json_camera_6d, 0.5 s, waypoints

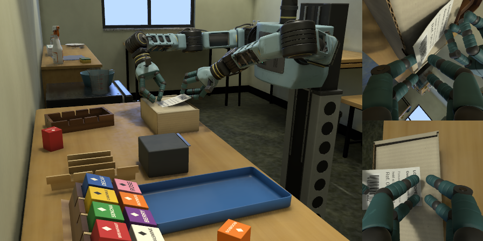R -91 -84 1357, 33 93 -17, -93 28 -25, 9, tips 19 -13 131, 19 13 131, -19 11 130, -19 -12 131. L 20 -109 1399, -74 44 51, -66 -61 -44, 14, tips 19 15 131, 19 -15 131, -19 -15 131, -19 15 131. Base. Camera 1234, 1 -95 -30
{"right": {"position": [-0.091, -0.084, 1.357], "rotation": [0.183, -0.238, -0.954, -0.926, 0.284, -0.248], "gripper": 0.009, "thumb": [0.019, -0.013, 0.131], "index": [0.019, 0.013, 0.131], "middle": [-0.019, 0.011, 0.130], "ring": [-0.019, -0.012, 0.131]}, "left": {"position": [0.020, -0.109, 1.399], "rotation": [-0.119, 0.658, -0.744, -0.660, -0.612, -0.436], "gripper": 0.014, "thumb": [0.019, 0.015, 0.131], "index": [0.019, -0.015, 0.131], "middle": [-0.019, -0.015, 0.131], "ring": [-0.019, 0.015, 0.131]}, "base": [0.000, 0.000, 0.000]}

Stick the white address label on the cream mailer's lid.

{"right": {"position": [-0.094, -0.081, 1.358], "rotation": [0.183, -0.241, -0.953, -0.926, 0.284, -0.249], "gripper": 0.009, "thumb": [0.019, -0.013, 0.131], "index": [0.019, 0.013, 0.132], "middle": [-0.019, 0.045, 0.135], "ring": [-0.019, -0.013, 0.132]}, "left": {"position": [0.012, -0.108, 1.396], "rotation": [-0.118, 0.659, -0.743, -0.661, -0.611, -0.436], "gripper": 0.014, "thumb": [0.019, 0.014, 0.131], "index": [0.019, -0.015, 0.131], "middle": [-0.019, -0.015, 0.131], "ring": [-0.019, 0.015, 0.131]}, "base": [0.000, 0.000, 0.000]}
